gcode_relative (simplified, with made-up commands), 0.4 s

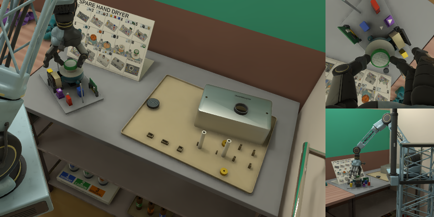R 389 531 969, 0 1 -100, -87 50 1, 52, tips 0 -37 176, 30 95 176, 0 38 178, -30 95 176. Base. Camera 196 -561 1823, 37 59 -72, 89 -44 9

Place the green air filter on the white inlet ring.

G91 G1 X-1.0 Y0.6 Z-8.2 A0.2 B0.2 C0.0 S37.0
